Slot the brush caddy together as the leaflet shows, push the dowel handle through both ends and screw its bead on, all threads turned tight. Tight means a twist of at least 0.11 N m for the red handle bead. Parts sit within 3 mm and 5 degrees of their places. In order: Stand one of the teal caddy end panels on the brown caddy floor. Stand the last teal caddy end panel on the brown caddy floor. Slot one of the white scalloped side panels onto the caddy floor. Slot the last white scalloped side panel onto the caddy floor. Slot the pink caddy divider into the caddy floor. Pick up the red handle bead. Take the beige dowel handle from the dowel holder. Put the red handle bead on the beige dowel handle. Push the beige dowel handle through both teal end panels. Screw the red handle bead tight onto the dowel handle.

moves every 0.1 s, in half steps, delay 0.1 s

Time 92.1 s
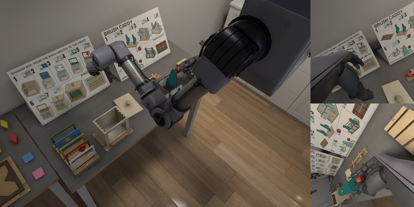C552 R543720477425500433460580544016t515532623i522564625m505561625r488543556l472540551e640678435 L451697437518598510570494429073t515497624i525408625m505410625r489460566l473463559e520673368

L541552551517500472500t500489500i499510500m500510500
L541552549515498471500t500489500i499510500
L540554547515498473500t500497500i499511500m500505500
L539556541514498477500t500498500i500505500m500504500
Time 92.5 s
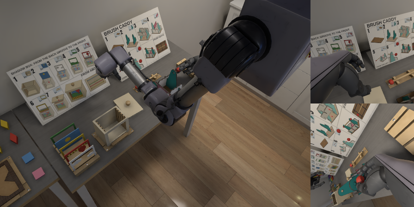C552 R543720477425500433460580544016t515532623i522564625m505561625r488543556l472540551e640678435 L461708449539590521568487428049t515484624i524418625m505422625r489460566l473463559e522673372

L538558537511498480500t500498500i500505500
L532556531509498487500t500493499m500503499r500500499
L529558527506498490500t499500500i500501500m500501500r500500499
L527558521502500493500t500499500i500501500m500501500
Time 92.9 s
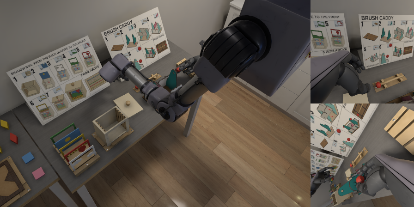C552 R543720477425500433460580544016t515532623i522564625m505561625r488543556l472540551e640678435 L469720458552580530567484428039t515480624i523426625m505426625r489460566l473463559e525673376

L526556520503500497500t500501501m500500501r500500501
L525554516
L522550510
L517542510500500500500
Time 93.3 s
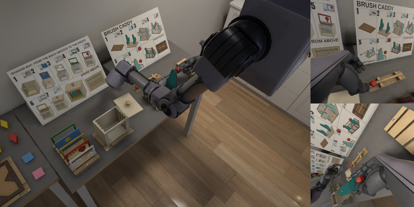C552 R543720477425500433460580544016t515532623i522564625m505561625r488543556l472540551e640678435 L475733462555578531566483427038t515480625i523427625m505427626r489460566l473463559e526672380

L512532507
L505516503
L501504502
L500500500
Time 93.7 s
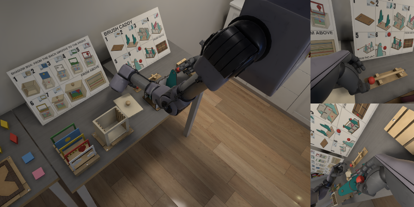C552 R543720477425500433460580544016t515532623i522564625m505561625r488543556l472540551e640678435 L478740464555578531566483427038t515480625i523427625m505427626r489460567l473463559e527672382

hold
hold
hold
L508512506
L517526510
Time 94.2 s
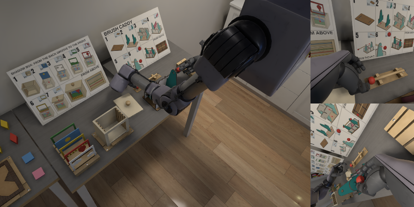C552 R543720477426500433460580544016t515532623i522564625m505561625r488543556l472540551e640678435 L478740464555578531566483427038t515480625i523427625m505427626r489460567l473463559e527672382

L522530512
L520528511
L517524510
L515520508
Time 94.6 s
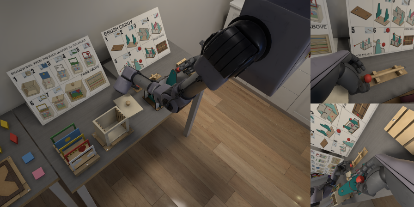C552 R543720477425500433460580544016t515532623i522564625m505561625r488543556l472540551e640678435 L482746466555578531566482427038t515480625i523427625m505427626r489460567l473463559e528671385

L510512506
L502504501
hold
hold
hold
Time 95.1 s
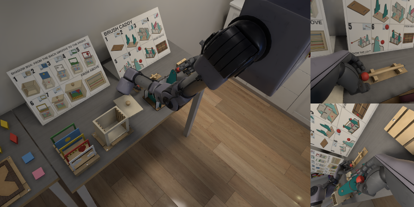C552 R543720477426500433460580544016t515532623i522564625m505561625r488543556l472540551e640678435 L484749467555578531566483427038t515480625i523427625m505427626r489460567l473463559e528670387

hold
Lt500495500i500504500m500504500
Lt500491500i499507500m500508500
Lt500489500i499510500m500510500
Lt500489500i499510500m500505500
Lt500500499i499506500m500500499
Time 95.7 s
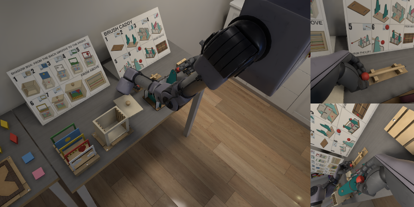C552 R543720477426500433460580544016t515532623i522564625m505561625r488543556l472540551e640678435 L484748467554578531566483427024t515472625i522435626m505431627r489460567l473463559e528670387

Lt501495499i500501500m500505498
Rt503515496i499489497m500494498 Lt502484495i500506497m500511496r500500498l500500499
Lt503473491i499512495m500516494r500500497l500500497
Lt504467487i499516494m500520492r500500497
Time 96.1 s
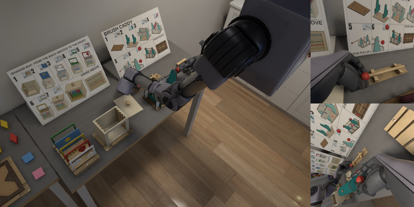C552 R543720477426500433460580544016t515531624i522563625m505561625r488543556l472540551e640678435 L484749467554578531566483427022t515471625i522437625m505431626r489460565l473463559e528670387

Li499515495r500500497l500500497
Rt502514495i499490496m500495498 L502490499r500500497l500500498
Rt502513496m500496498 L502468499r500500497l500500498
Rt501512497i499491497 L494448493502498499500t505470488m500521491r500500497l500500498
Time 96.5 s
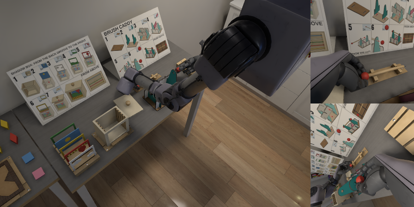C552 R543720477426500433460580544016t516531624i522563625m505561625r488543556l472540551e640678435 L484747467554578531566483427017t514468624i522436626m505436625r489460561l473463555e529671386

Rt502513496 L484438480505500503500i498520493m500507497r500499497l500499498
Rt502516495i499490497m500495498 L472440458509500508500
L455450438514500513500
Rt502515495 L447462424516500514500r500499498l500499498
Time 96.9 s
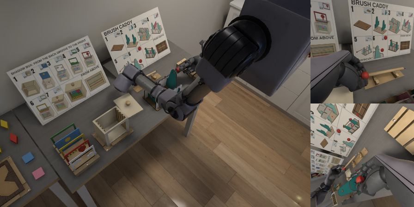C552 R543720477426500433460580544016t515531624i522563625m505561625r488543556l472540551e640678435 L480734461550579536568490427015t514467624i522435626m505440624r488459558l473462553e533674378

L442462419519502515500
L444464420519502515500
L442464419519500515500i498521492r500499499l500499499
L449464417521500515500
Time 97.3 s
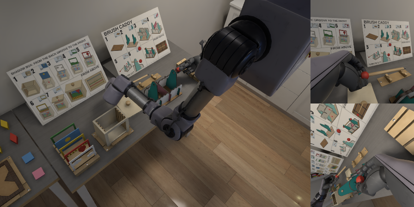C552 R543720477426500433460580544016t516531624i522563625m505561625r488543556l472540551e640678435 L467726444540579546567508426015t514467624i522435626m505440624r488458556l472461551e528676358

L464468417521500517500
L490476420522500519500
L516486425524500520500
L538494437522500519500
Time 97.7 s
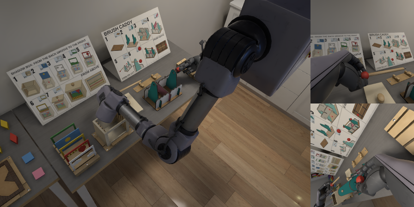C552 R543720477426500433460580544016t516531624i522563625m505561625r488543556l472540551e640678435 L461719426530576558564529429015t514467624i522435626m505440624r488457556l472460551e522671334

L550500442521500517500m500506498
L551502452519500515500
L540502464514500513500
Rt501515495i499489496 L525502478510500506500
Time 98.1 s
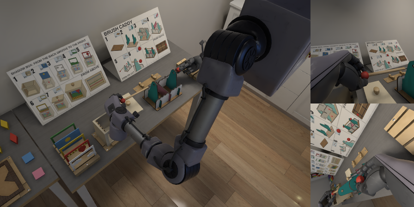C552 R543720477426500433460580544016t516531624i522563625m505561625r488543556l472540551e640678435 L471719415520570568559547435015t514467624i522435626m505440624r488457556l472460551e526664315

L509500489
Lt505475490i498520493m500505498
L501500502500502500500t504481493i499517494m500503499
Rt502517495
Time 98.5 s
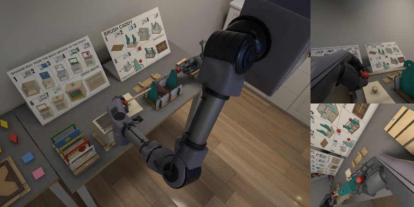C552 R543720477426500433460580544016t515531624i522563625m505561625r488543556l472540551e640678435 L474719413518569570559550436015t514467624i522435626m505440624r488457556l472460551e526661311

Rm500494498 L500500500t504480493
L503496503m500502499
L507490509
R500500500 L510488512
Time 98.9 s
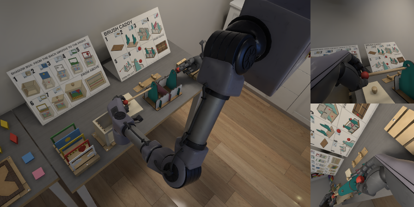C552 R543720477426500433460580544016t514531624i522563625m505561625r488543556l472540551e640678435 L474718414519569570558550436015t514468624i522435626m505439624r488457556l472460551e526661311

L512492513
L511496509
Rt502515495i499490497m500495498 L505498505
hold
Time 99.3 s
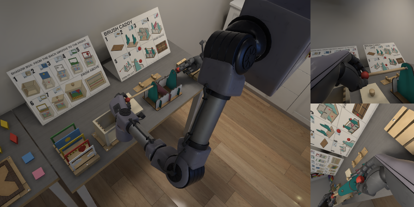C552 R543720477426500433460580544016t514531624i522563625m505561625r488543556l472540551e640678435 L476717416519569570558550436016t514468624i522435626m505439624r488457556l472460551e529663311

hold
L504500505
L509502510
L509502510
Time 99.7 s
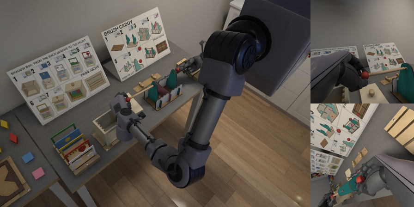C552 R543720477426500433460580544016t515531624i522563625m505561625r488543556l472540551e640678435 L477717417519569570558550436016t514468624i522435626m505439624r488457556l472460551e529663312

L506500507
L503500503
L502502501
L502502501
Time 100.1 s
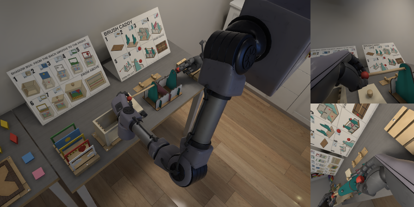C552 R543720477426500433460580544016t515531624i522563625m505561625r488543556l472540551e640678435 L478717418519569570558550436016t514468624i522435626m505439624r488457556l472460551e531664313

L502502501
L503502503
Lt505480493i498518493m500502500
L502502501
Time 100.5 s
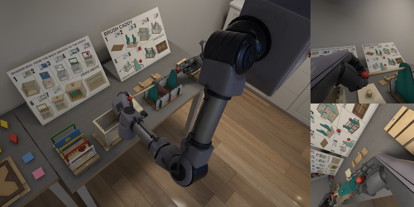C552 R543720477426500433460580544016t515531624i522563625m505561625r488543556l472540551e640678435 L479718419519569570558550436016t514468624i522435626m505439624r488457556l472460551e532665314

L502502501
L505500505
L508496506
L505498505
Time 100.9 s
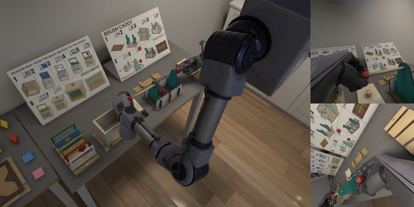C552 R543720477426500433460580544016t515531624i522563625m505561625r488543556l472540551e640678435 L479718419519569570558550436016t515468624i522435626m505439625r488457556l472460551e533665314

hold
hold
hold
L515502510
L529504523501498498500
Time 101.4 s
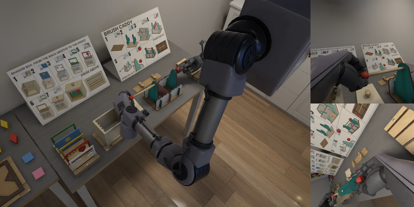C552 R543720477426500433460580544016t515531624i522563625m505561625r488543556l472540551e640678435 L480718420519569570558550436016t515468624i522435626m505439625r488457556l472460551e534666315

L540506530503498497500
L540506530503498497500
L540506532
L541504536501500498500
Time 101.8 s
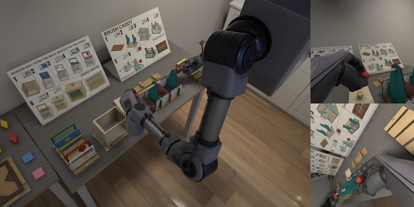C552 R543720477426500433460580544016t515531624i522563625m505561625r488543556l472540551e640678435 L487719426519567572560550437016t515468624i522435626m505439625r488457556l472460551e543670320

L544502537501500498500
L544500537501500498500
L538500533
L529500527502500499500
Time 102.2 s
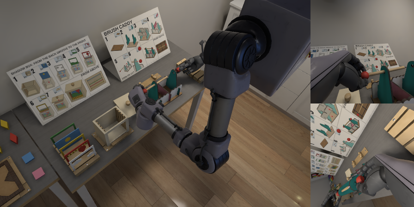C552 R543720477425500433460580544016t515531624i522563625m505561625r488543556l472540551e640678435 L497719434520566572561550438016t515468624i522435626m505439625r488457556l472460551e555674329

Rt503515495 L516500514
L505500505
hold
Lt503481493m500501500
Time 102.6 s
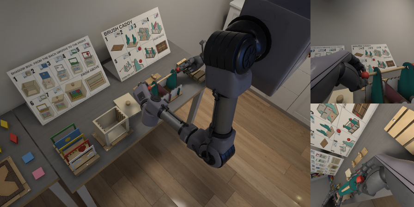C552 R543720477426500433460580544016t515531624i522563625m505561625r488543556l472540551e640678435 L501719438520566573561550438016t515468624i522435626m505439625r488457556l472460551e559674333

hold
L503500503498500501500
L505500505499502502500
L509500508
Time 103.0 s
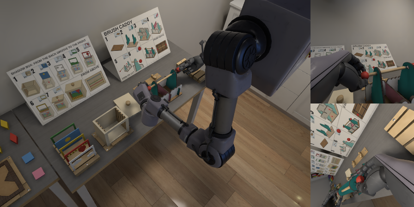C552 R543720477426500433460580544016t515531624i522564625m505561625r488543556l472540551e640678435 L501719438520566572561550438016t515468624i522435626m505439625r488457556l472460551e560675334

L509500508
L508500506
hold
hold
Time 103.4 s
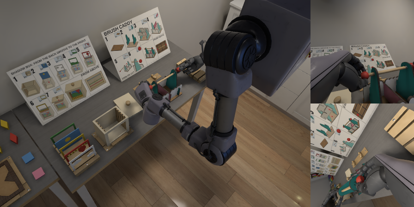C552 R543720477426500433460580544016t515531624i522564625m505561625r488543556l472540551e640678435 L503719439520566572560550437016t514468624i522435626m505439625r488457556l472460551e561675335

hold
L502500501498498501500
L505500505498496501500
hold
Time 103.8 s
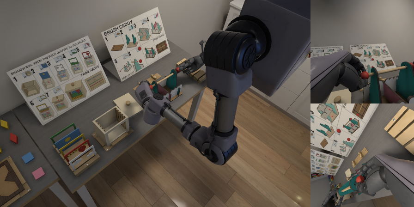C552 R543720477426500433460580544016t515531624i522564625m505561625r488543556l472540551e640678435 L503719440519567572560550438016t514468624i522435626m505439625r488457556l472460551e562675336

hold
hold
hold
R498500494
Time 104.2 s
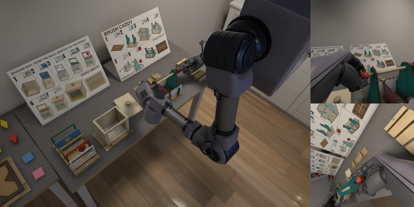C552 R543720477426500433460580544016t515531624i522564625m505561625r488543556l472540551e640678435 L504719440519567572561550438016t514468624i522435626m505439625r488457556l472460551e564675337

R495498491 L502500501500498500500
L505500503
R499500498 L505500505
L504500505
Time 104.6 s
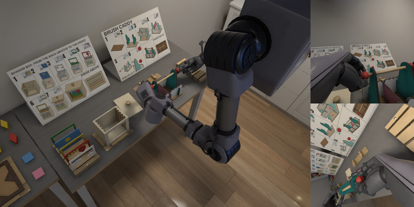C552 R543720475425500433460580544016t515531624i522564625m505561625r488543556l472540551e639678434 L504719440518567572561550439016t514468624i522435626m505439625r488457556l472460551e565675337

L503500503
hold
L502498501
L503498503499500502500
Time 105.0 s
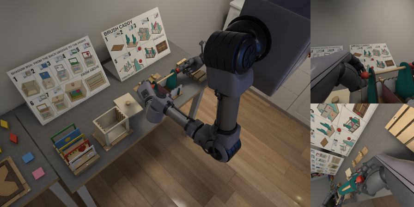C552 R543720475425500433460580544016t515531624i522564625m505561625r488543556l472540551e639678434 L505719441518567572561550439016t514468624i522435626m505439625r488457556l472460551e566675338

Lt505481494
L502500501
Rt501515495i499489496 L502500501
L503500503498500501500
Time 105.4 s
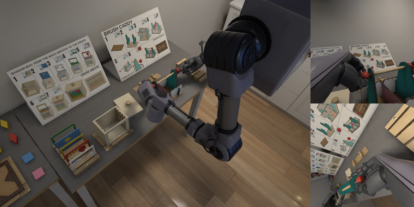C552 R543720475426500433460580544016t515531624i522564625m505561625r488543556l472540551e639678434 L506719441517568572561550438016t515468624i522435626m505439625r488457556l472460551e567675339

L503500503
hold
Rt502517495m500494498 L500500500t504479493i498519493
hold
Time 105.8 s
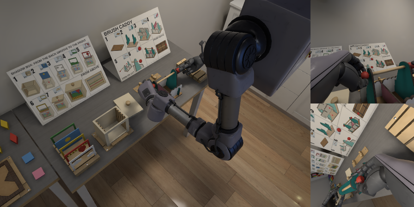C552 R543720475426500433460580544016t514531624i522563625m505561625r488543556l472540551e639678434 L506719442517568571561550438016t515468624i522435625m505439625r488457556l472460551e568675340

Lt504478493m500502500
R500500500502500501500 Lt504477492i498520492m500502499
R500500500513500511500 Lm500503499
R500500500525500522500t503515495
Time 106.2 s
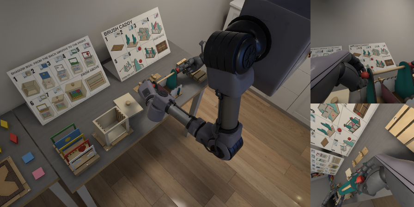C552 R543720475426500433459579546016t514531624i522563625m505561625r488543556l472540551e639678434 L506719442517568571561550438015t515468624i522435625m505439625r488457556l472460551e568675340

R500502500536500531500
R498500501544500539500t503517494i499489496
R500500500547500543500t503520493i499487496m500493497
R500502500544500539500t503523492i499486495m500491496
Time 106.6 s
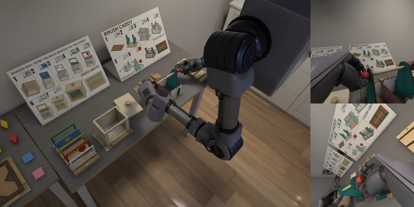C552 R542720475426500433442549565016t515531624i522563625m505561625r488543556l472540551e642677434 L506719442517568571561550438015t515468624i522436625m505440625r488457556l472460551e568675340

R500502500536500533500
R500500500527500523500
R501498502514500513500t503521492
R500500500
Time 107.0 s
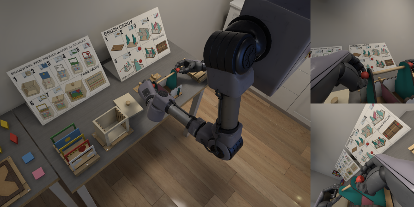C552 R542720475426500433434518573015t515532624i522563625m505561625r488543556l472540551e644677438 L506719442517568571561550438015t515468624i522436625m505440625r488457556l472460551e568675340

Rt502513496i499490497m500496498
hold
hold
R497498497
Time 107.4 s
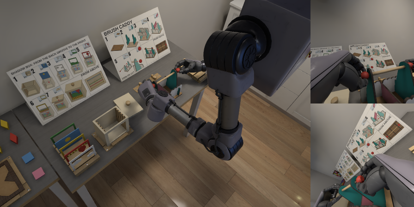C552 R542720475426500433434518573016t515531624i522564625m505561625r488543556l472540551e643677438 L506719442517568571561550438015t515468624i522436625m505440625r488457556l472460551e568675340

R494498493
R494500493
R497500497t502515496
R499500498t502515495m500495498
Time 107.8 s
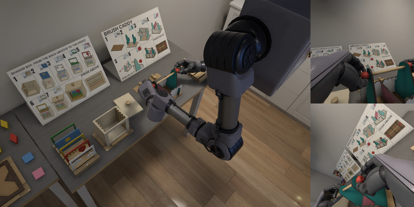C552 R541720474426500433434518573016t515531624i522564625m505561625r488543556l472540551e643677438 L506719442517568571561550438015t515468624i522436625m505440625r488457556l472460551e568675340

hold
hold
hold
R498500499
R495500497
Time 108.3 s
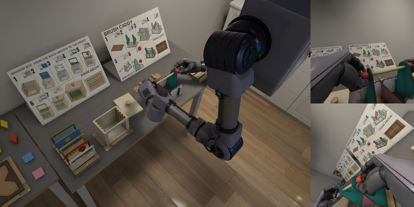C552 R541720474426500433434518573016t515532624i522564625m505561625r488543556l472540551e643677437 L506719442517568571561550438015t515468624i522436625m505440625r488457556l472460551e568675340

R495500495
R497500497498500499500
R497500497483500484500t502516495i499489496m500494498
R499500498464500469500
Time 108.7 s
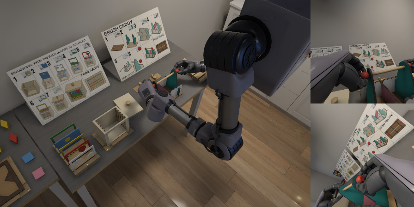C552 R540720473426500433434518573016t515531624i522564625m505561625r488543556l472540551e642677436 L506719442517568571561550438015t515468624i522436625m505440625r488457556l472460551e568675340

R499498498450500454500t502518494i499488496 Lt505476491i498521492
R498498499439500447500t503522492i499487496m500492497 Lt505474490i498522491m500503499
R498498501431500439500t504525490i499486495m500491496 Lt505473490i498523491m500504499
R496498501422498431500
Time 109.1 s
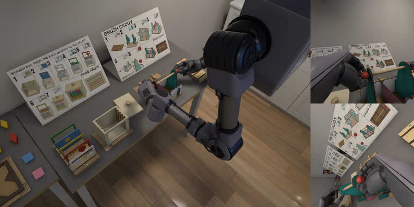C552 R540720473426499433447562558016t514531624i522563624m505561625r488543556l472540551e640678431 L506719442517568571561550438015t515468624i522436625m505440625r488457556l472460551e568675340

R496498501417498426500
R496498501416498424500t504524491
R498500501416498422500
R497500503414498423500t504522492i499487496m500492497
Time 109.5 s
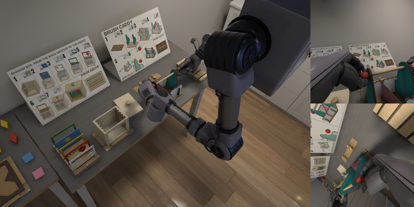C552 R540720473425499434494600506015t514532624i522563624m505561625r488543556l472540551e629678439 L506719442517568571561550438015t514468624i522436625m505440625r488457556l472460551e568675340

R497498503422498431500 Lt505476491i498522491m500503499
R498498501439496447500t505521493i499488497m500493498 Lt505480493i498519493m500501499
R498498499461496465500t505520493i499488496 Lt505482494i498518494
R498498501481498483500t504519494i499489496m500494498 Lt505480493i498519493
